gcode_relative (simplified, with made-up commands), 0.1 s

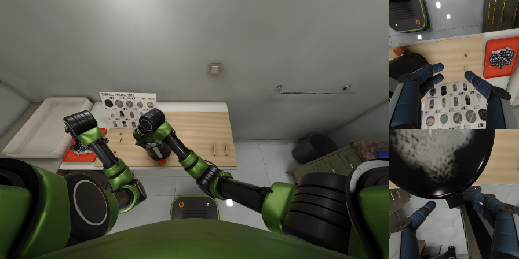R 394 227 1132, 1 -3 -100, 7 -100 3, 70, tips 0 -44 146, 12 43 146, -12 43 146. L 402 500 1154, 5 7 -100, 21 98 8, 39, tips 0 28 145, 12 -28 147, -12 -27 147. Base. Head 0 58. Camera 102 3 1762, 53 0 -85, 0 -100 0

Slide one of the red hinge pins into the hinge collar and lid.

T1 G91 G1 X-0.1 Y0.1 Z8.0 A0.0 B0.0 C0.0 S70.6
T2 G91 G1 X2.9 Y2.0 Z-7.0 A-0.1 B0.6 C-0.5 S30.5
T2 M100 (index) 0.0 1.0 0.0
T2 M100 (middle) 0.0 1.0 0.0
